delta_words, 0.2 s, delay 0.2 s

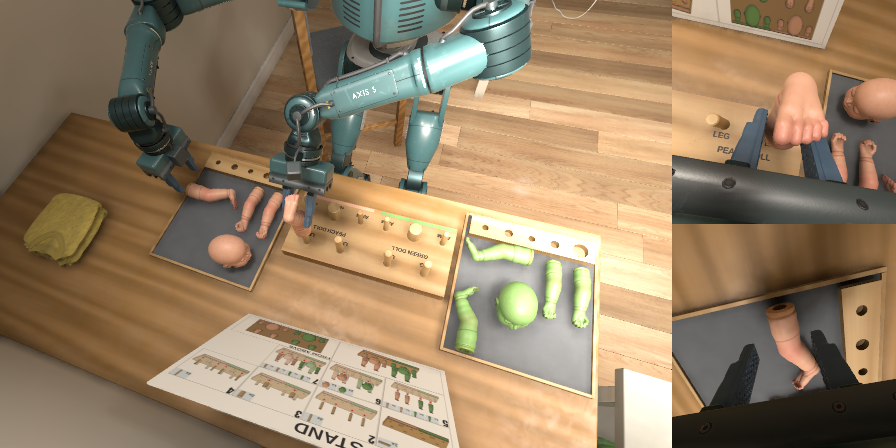R -414 661 463, 0 100 -1, 34 1 94, 53. L -127 610 316, -19 81 -56, -95 0 32, 33. Base. Camera 755, -8 90 44, 100 8 0

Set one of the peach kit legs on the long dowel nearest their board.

R right 0 L right 1 down 11 away 3 tipnear 1 close 33
